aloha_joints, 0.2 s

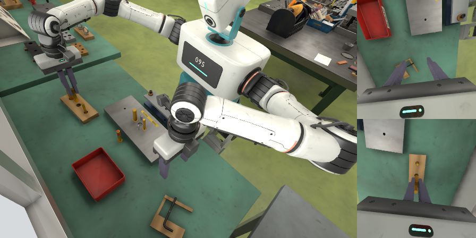R joints 112 37 -107 72 -72 93 -62, 554 -267 104, 0 0 -100, 100 8 0, 12. L joints 123 47 -105 102 -67 96 -33, 437 231 143, 0 0 -100, -100 -8 0, 72. Torso joints 223. Base. Camera 631 392 647, -48 -44 -76, -77 63 12
[2.147, 0.825, -1.829, 1.774, -1.162, 1.669, -0.573, 0.56, 1.961, 0.646, -1.860, 1.255, -1.265, 1.625, -1.078, 0.09, 0.223, 0.000, 0.000, 0.000]

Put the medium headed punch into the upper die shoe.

[2.148, 0.825, -1.829, 1.775, -1.162, 1.669, -0.573, 0.56, 2.026, 0.612, -1.824, 1.211, -1.233, 1.719, -1.073, 0.00, 0.223, 0.000, 0.000, 0.000]
